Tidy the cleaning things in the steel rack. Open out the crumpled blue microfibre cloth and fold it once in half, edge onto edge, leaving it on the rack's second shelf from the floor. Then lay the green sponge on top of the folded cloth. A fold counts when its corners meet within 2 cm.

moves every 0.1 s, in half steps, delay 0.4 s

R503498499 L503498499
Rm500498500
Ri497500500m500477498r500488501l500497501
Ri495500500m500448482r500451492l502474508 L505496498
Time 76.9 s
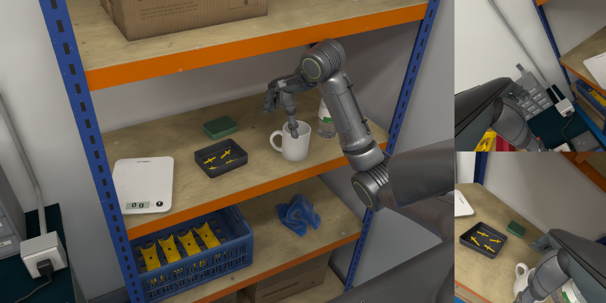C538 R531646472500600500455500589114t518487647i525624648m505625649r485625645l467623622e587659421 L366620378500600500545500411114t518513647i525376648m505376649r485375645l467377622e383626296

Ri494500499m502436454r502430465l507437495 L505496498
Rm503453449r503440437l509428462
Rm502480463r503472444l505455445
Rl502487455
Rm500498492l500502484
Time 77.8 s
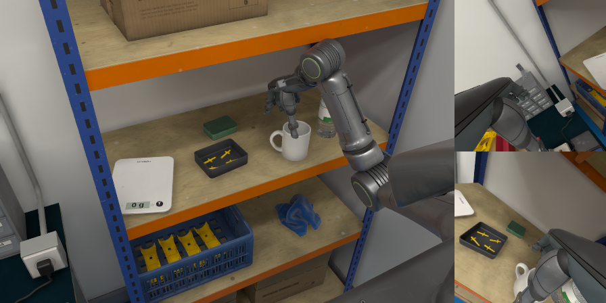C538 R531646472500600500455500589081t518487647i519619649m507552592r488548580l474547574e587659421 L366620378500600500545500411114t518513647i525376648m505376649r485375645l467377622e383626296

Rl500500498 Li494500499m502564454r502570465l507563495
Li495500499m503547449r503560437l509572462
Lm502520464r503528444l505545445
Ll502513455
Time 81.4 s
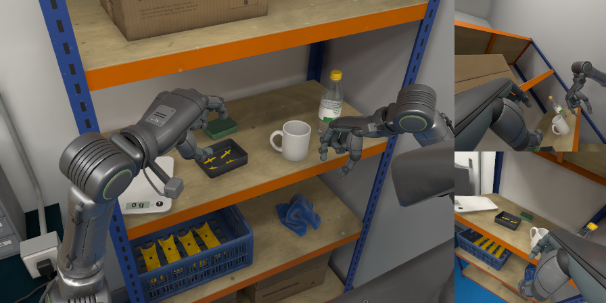C538 R560653435479598494453495588032t518521648i518590650m507552589r488548579l475547571e643664410 L495600396544567559462574445035t518481648i518408649m507448589r488452579l475454571e436663346

hold
hold
hold
hold
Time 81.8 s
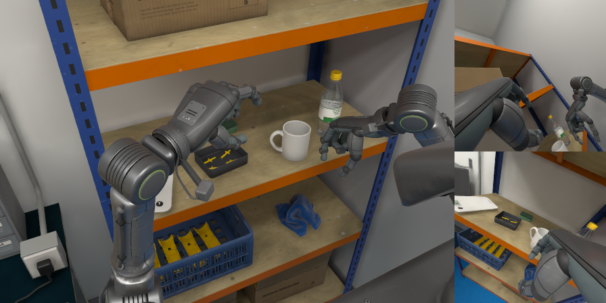C538 R561653435479598494453495588032t518521648i518590650m507552589r488548579l475547571e643664410 L506596399553557563465582456035t518481648i518408649m507448589r488452579l475454571e453669350

hold
hold
R500496496 L498498493
hold
hold
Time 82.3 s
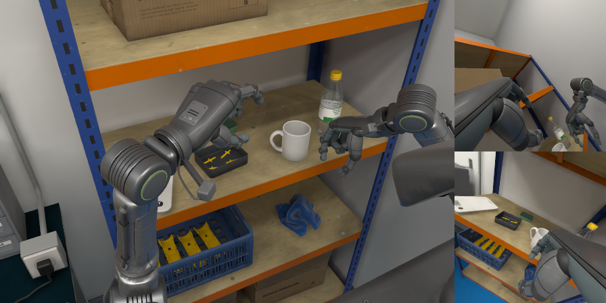C538 R561653435479598494453495588032t518521648i518590650m507552589r488548579l475547571e643664410 L507596399553557563465582456035t518481648i518408649m507448589r488452579l475454571e453669350

R500496496
hold
hold
hold
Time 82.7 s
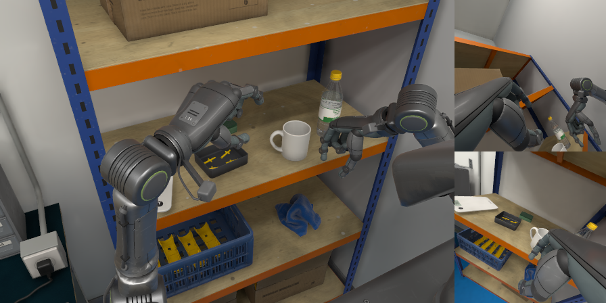C538 R561653435479598494453495588032t518521648i518590650m507552589r488548579l475547571e643663410 L507596398553557563465582456035t518481648i518408649m507448589r488452579l475454571e453669350

R499502497 L499500497
R499508497e491516501 L499508497e501514498
R500516496e491524501 L500516496e501522498
R500524496e493530502 L500526496e501532498
R499530497e493538502 L499532497e501536498
R499538497e494546500 L499540497e501544498
R499546497e494554498 L499546497e501552496
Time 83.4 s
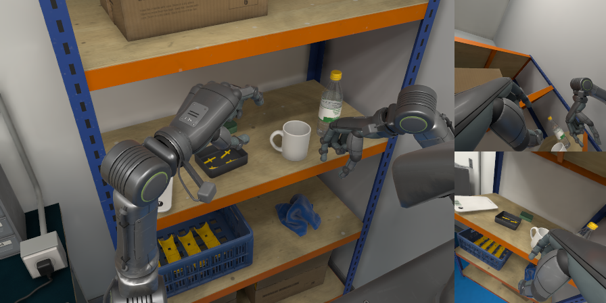C538 R561655434479598494453495588032t518521648i518590650m507552589r488548579l475547571e643665410 L507598398553557563465583456035t518481648i518408649m507448589r488452579l475454571e453671350

R499554497e495560496 L500554496e505560493
R499558497e494564493 L500558496e507564492
R499556497e495562496 L500556496e505562493
R501552498e494558498 L499554497e504558495
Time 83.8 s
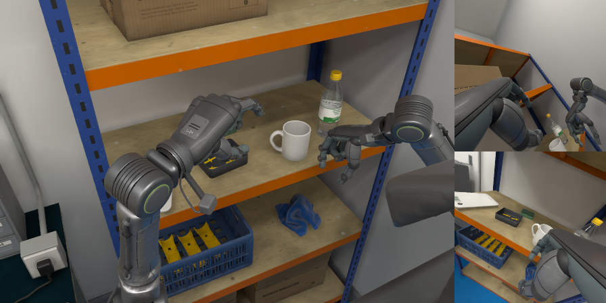C538 R560662434479598494453495588032t518521648i518590650m507552589r488548579l475547571e643672410 L507604398553557563465582456035t518481648i518408649m507448589r488452579l475454571e454678350

R501550496e496554499 L499550497e501556498
R500548496e496554500 L499548497e499554497
R500548496e496554500 L500548496e499554497
R499548497e494554500 L500548496e501554498
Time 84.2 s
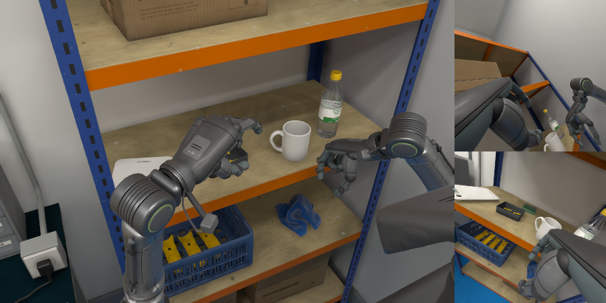C538 R560672434479598494453495588032t518521648i518590650m507552589r488548579l475547571e643682409 L507615398553556564465583456035t518481648i518408649m507448589r488452579l475454571e455688349

R499546497e496554500 L500548496e501554498
R501546498e495552502 L499546497e498550499
R501548498e496554500 L499548497e499554497
R501548498e496554500 L499548497e499552497
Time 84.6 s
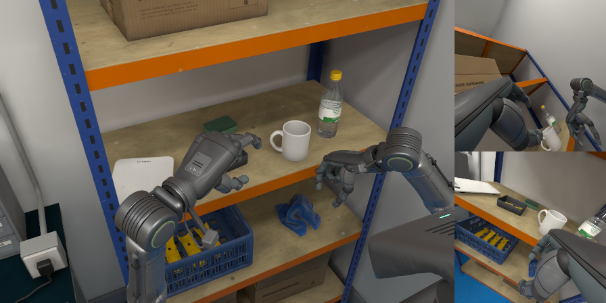C538 R560681434479598494453495588032t518521648i518590650m507552589r488548579l475547571e643691409 L507624398553556563465583456035t518481648i518408649m507448589r488452579l475454571e455697349

R499546497e496554500 L499548497e499552497
R499546497e495552502 L500546496e498552499
R499548497e494556500 L500550496e501556498
R499550497e496556500 L499550497e501556498
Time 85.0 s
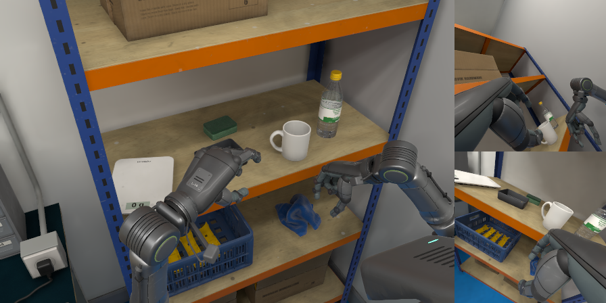C538 R561690434479598494453495588032t518521648i518590650m507552589r488548579l475547571e643700409 L507632398553556563465583456035t518481648i518408649m507448589r488452579l475454571e455706349

R499548497e496556500 L499550497e499556497
R501552496e496556499 L499550497e501556496
R501546498e496552500 L499546497e499552497
R501546498e496552500 L499546497e501552498
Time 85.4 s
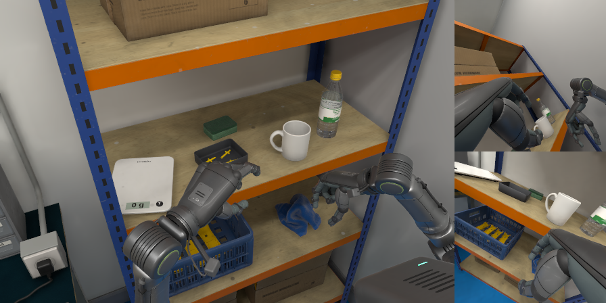C538 R560698434479598494453495588032t518521648i518590650m507552589r488548579l475547571e643709409 L507641398553556563465583456035t518481648i518408649m507448589r488452579l475454571e455715349

R499544497e495550502 L500546496e498550499
R499550497e496556500 L500550496e501556496
R499550497e496556500 L499550497e501556498
R499552497e496558499 L499552497e501558496
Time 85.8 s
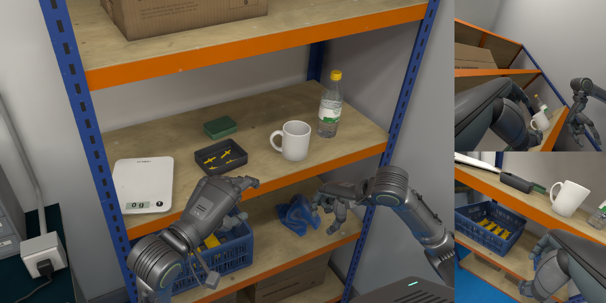C538 R561707434479598494453495588032t518521648i518590650m507552589r488548579l475547571e643717409 L507650398553556564465583456035t518481648i518408649m507448589r488452579l475454571e455723349

R501548498e496554500 L499550497e499554497
R501550498e496556499 L499550497e501556496
R501546498e496552500 L499546497e501552498
R500544496e496552500 L499546497e499550497
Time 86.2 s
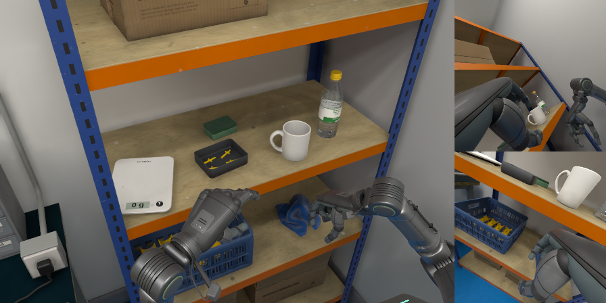C538 R560716434479598494453495588032t518521648i518590650m507552589r488548579l475547571e643727409 L507659398553556564465583456035t518481648i518408649m507448589r488452579l475454571e455733349

R499544497e496552500 L499546497e501552498
R499544497e495550502 L500544496e498550499
R501548498e496554500 L500548496e501552498
R501548498e496552500 L499546497e498552499
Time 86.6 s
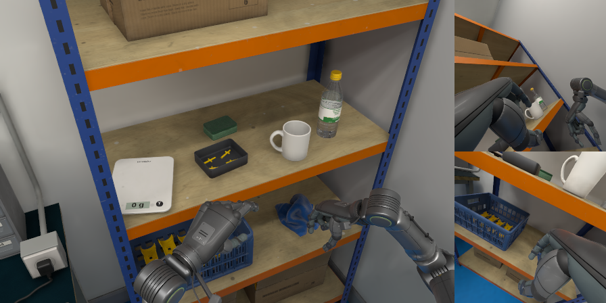C538 R560725434479598494453495588032t518521648i518590650m507552589r488548579l475547571e643735409 L507668398553556564465583456035t518481648i518408649m507448589r488452579l475454571e455741349

R501548498e496554500 L499548497e501554498
R499546497e496552500 L499548497e501552498
R499548497e496554500 L499550497e501554496
R499548497e496554500 L499548497e501554498
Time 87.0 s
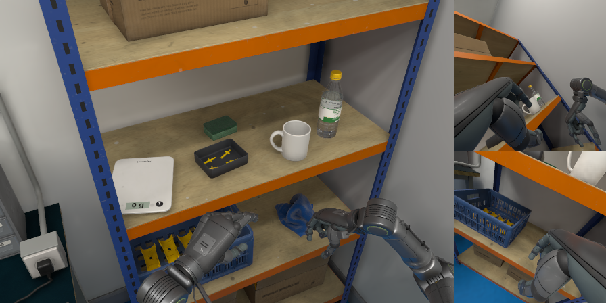C538 R561733434479598494453495588032t518521648i518590650m507552589r488548579l475547571e643744409 L507676398553556563465583456035t518481648i518408649m507448589r488452579l475454571e454750349

R501548498e496554500 L499548497e501552498
R501546498e496552500 L499546497e500550500
R501542498e497548503 L499542497e497548501
R499536497e495542507 L499536497e494542504
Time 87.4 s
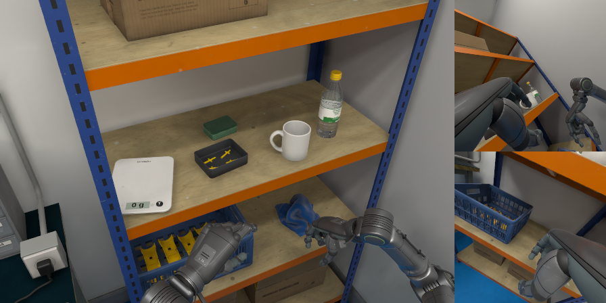C538 R560742434479598494453495588032t518521648i518590650m507552589r488548579l475547571e643753409 L506685398553556564465583456035t518481648i518408649m507448589r488452579l475454571e454759349

R499528497e495534509 L499528497e494534504
R501520498e496526505 L499520497e497526503
R501510498e497516503 L499512497e500518500
hold
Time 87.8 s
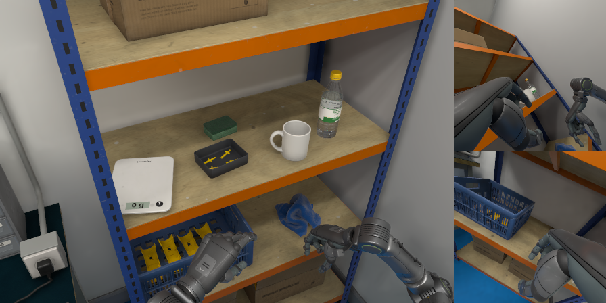C538 R560750434479598494453495588032t518521648i518590650m507552589r488548579l475547571e643760410 L506693398553556563465583456035t518481648i518408649m507448589r488452579l475454571e454766350

hold
hold
R507502522504508500500
R513504550509518499500
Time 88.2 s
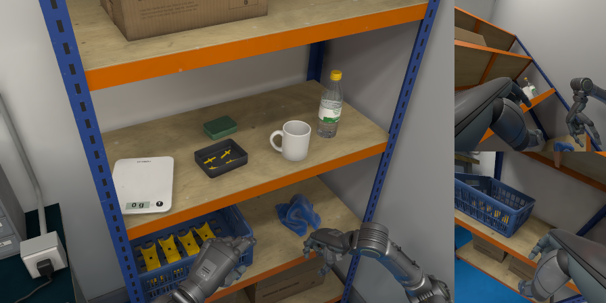C538 R561753434479598494453495588032t518521648i518590650m507552589r488548579l475547571e643763411 L506696398553556564465583456035t518481648i518408649m507448589r488452579l475454571e453769351

R520506581516530498500
R527506598520538497500
R533506609521544495500
R536504612522546493500
R537504611522548493500
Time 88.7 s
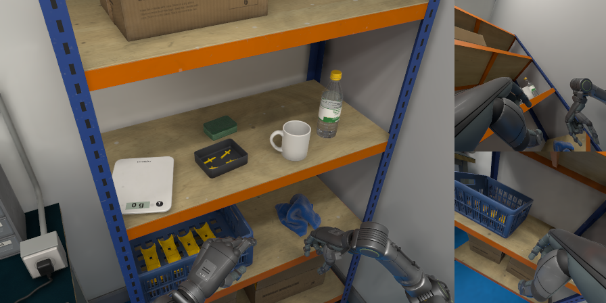C538 R562753440479598498458493591032t518521648i518590650m507552589r488548579l475547571e642765410 L506696398553557563465582456035t518481648i518408649m507448589r488452579l475454571e453769350

R537502604521548491500
R538502601521548491500
R538500596520548488500
R537500593520548488500
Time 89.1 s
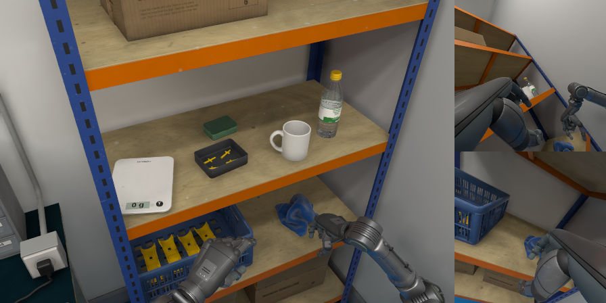C538 R567755460483598514482483597032t518521648i518590650m507552589r488548579l475547571e636769409 L506696398553557563465582456035t518481648i518408649m507448589r488452579l475454571e453769350

R535498588518548486500
R535498582518548486500
R531498574517546485500
R526496561516538487500
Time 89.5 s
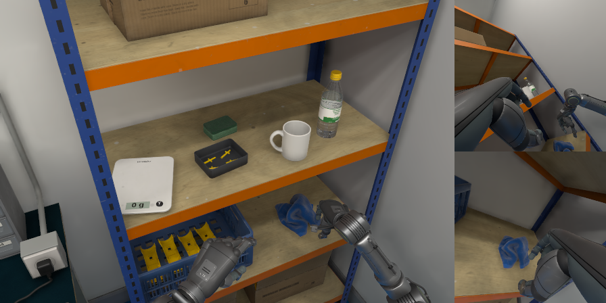C538 R575755478494596527508473596032t518521648i518590650m507552589r488548579l475547571e626773410 L506696398553557563465582456035t518481648i518408649m507448589r488452579l475454571e453769350

R519496546513528488500
R511496528510518491500
hold
hold
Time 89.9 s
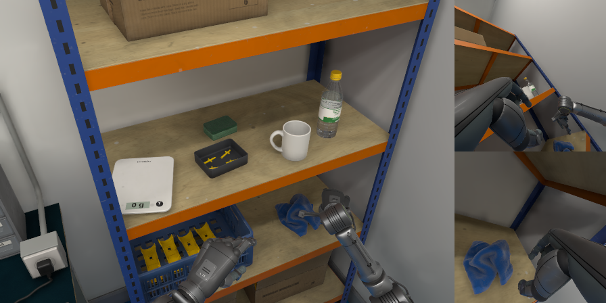C538 R581755493510593535531463588032t518521648i518590650m507552589r488548579l475547571e614774411 L506696398553557563465582456035t518481648i518408649m507448589r488452579l475454571e453769351

hold
hold
hold
hold
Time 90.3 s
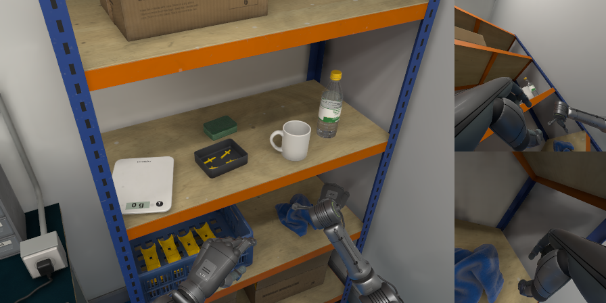C538 R584755498518591538538458582032t518521648i518590650m507552589r488548579l475547571e610774411 L506696398553557563465582456035t518481648i518408649m507448589r488452579l475454571e453769351

R498496499
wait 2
R488500515496490500500
R477506532491480501500
R462510554487468501500
R452516569485458501500
R446518580482452502500
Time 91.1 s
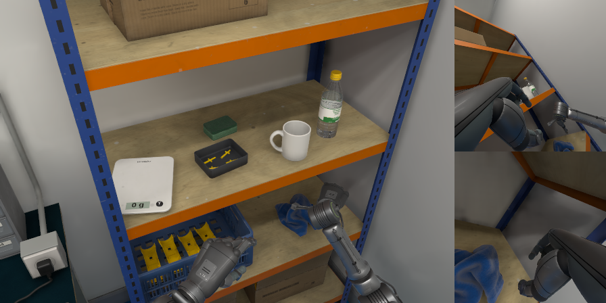C538 R583755498518591538538458582032t518521648i518590650m507552589r488548579l475547571e610774412 L506696398553557563465582456035t518481648i518408649m507448589r488452579l475454571e453769351

R442520585481448504500
R446526580481448505500
R451532571483452506500
R466542549485458505500
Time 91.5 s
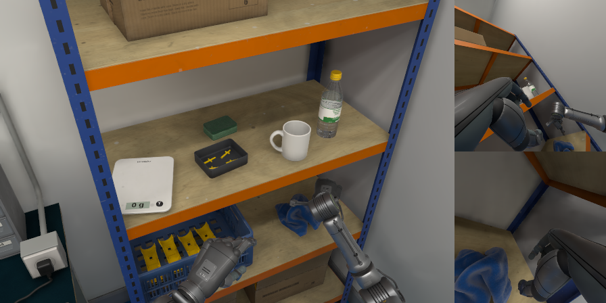C538 R576758508512594533521465591032t518521648i518590650m507552589r488548579l475547571e611768416 L506696398553557563465582456035t518481648i518408649m507448589r488452579l475454571e453769351

R482546530489466506500
R496544511492474505500
R499536504494482504500
hold
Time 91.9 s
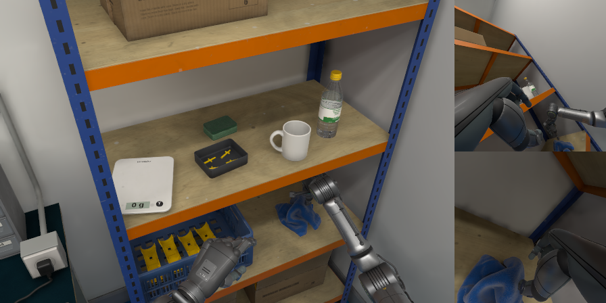C538 R566764521501597523493477597032t518521648i518590650m507552589r488548579l475547571e609758422 L506696398553557563465582456035t518481648i518408649m507448589r488452579l475454571e453769351

R501508498
R501500498500498500500
hold
hold
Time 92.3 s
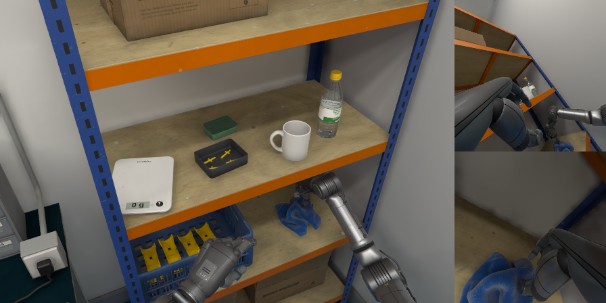C538 R565771524496598517479483596032t518521648i518590650m507552589r488548579l475547571e612758422 L506696398553557563465582456035t518481648i518408649m507448589r488452579l475454571e453769351

R501498498t500502500i500497500
R501500498t500505500i500494500
Ri500494500
R499502497t500505500i500494500
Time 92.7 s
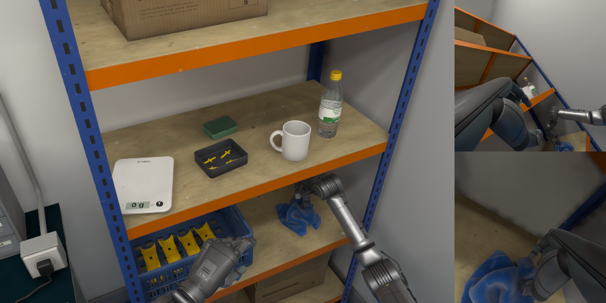C538 R565772524496599517478483596032t518521648i518590650m507552589r488548579l475547571e612758422 L506696398553557563465582456035t518481648i518408649m507448589r488452579l475454571e453769350

Rt500504500i500493499
R499500497t500504500i500493499
R499500497t500504500i500494500
Rt499504500
